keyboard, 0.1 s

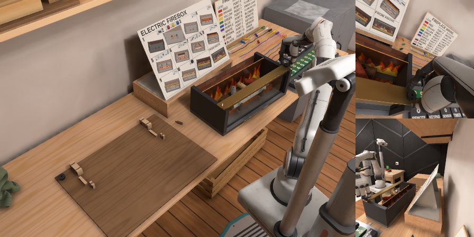R 566 1002 1501, -1 100 -1, -35 0 94, 2, tips 5 49 177, 36 81 179, 10 63 99, -14 59 88, -31 58 79. Base. Camera 1199, 0 68 73, 100 0 0

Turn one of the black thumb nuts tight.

> x2 thumb 2 0 -1 index -2 1 0
